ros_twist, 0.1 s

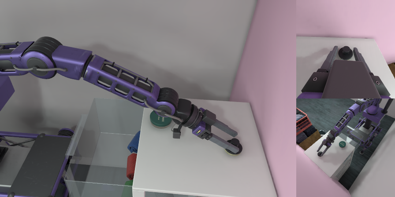R 918 -84 919, 87 -8 -49, -9 -100 1, 52. Camera 700 -619 1539, -6 75 -66, 100 9 1

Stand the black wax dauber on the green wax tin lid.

twist: {linear: {x: 0.006, y: -0.003, z: -0.008}, angular: {x: 0.00, y: 0.00, z: 0.00}}
gripper: {position: 0.052}
